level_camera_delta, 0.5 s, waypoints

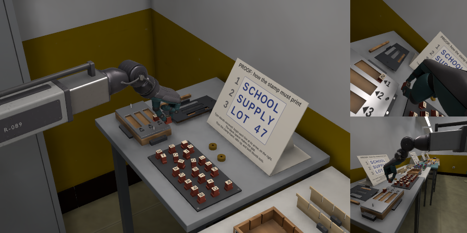R -60 881 1300, 0 100 0, 85 0 52, 0, tips 15 38 121, 16 64 122, 7 33 70, -8 29 64, -17 31 57. Base. Camera 963, -2 56 83, 100 4 0

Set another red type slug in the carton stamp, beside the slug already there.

R453497568500500500500t502512495i502487497m500500500r500500499l501500501
